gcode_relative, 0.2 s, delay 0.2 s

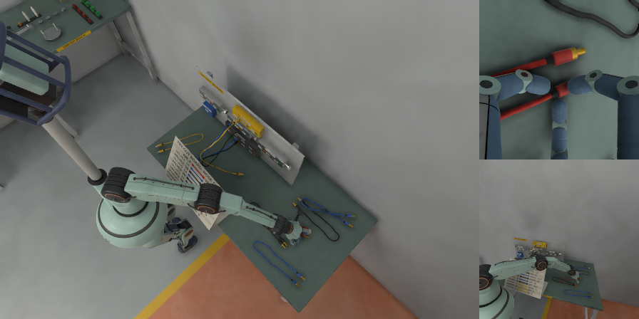R 472 -653 768, 39 -41 -82, -36 -89 28, 23, tips 0 -20 133, 16 10 133, -17 10 132. Base. Camera 66 -661 2278, 28 32 -90, 72 -70 -2

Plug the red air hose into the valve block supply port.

G91 G1 X-2.5 Y-1.8 Z-0.1 A-0.1 B0.0 C-9.2 S22.5
